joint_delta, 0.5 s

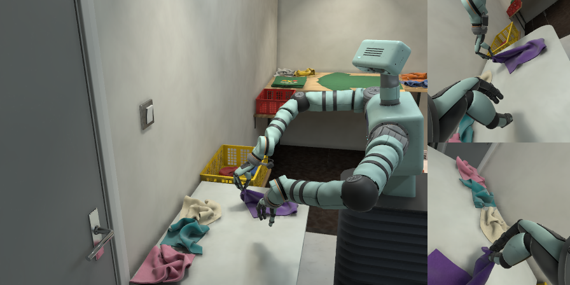R joints 94 24 -99 78 65 -49 84, 571 59 211, 4 2 -100, 89 45 4, 0, tips 10 25 104, 17 36 103, 6 39 105. L joints 33 86 -47 119 93 -38 1, 425 285 218, 2 -3 -100, -68 73 -4, 32, tips 13 -17 104, 18 -61 105, 3 -62 105. Torso joints 243. Base. Camera 214 1523 997, 28 -89 -36, -96 -29 -3

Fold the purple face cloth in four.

R449430495304561613298501t505521493i499489495m498492496 L481441508570254430819501t499500501i500500500m501500500 B500500500
